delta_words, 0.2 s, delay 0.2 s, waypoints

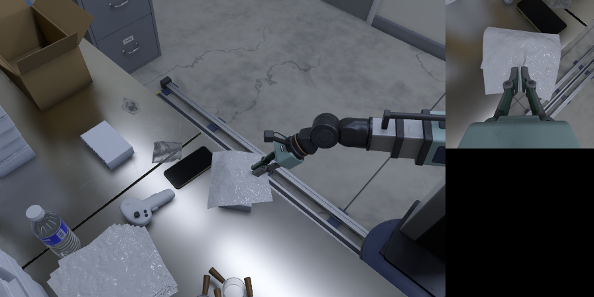R 99 846 546, -69 73 -4, -6 0 100, 5. Base. Camera 1682, 0 81 59, 100 0 0

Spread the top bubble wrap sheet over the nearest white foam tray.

R right 5 down 12 away 1 tipleft 1 open 2 B500500500
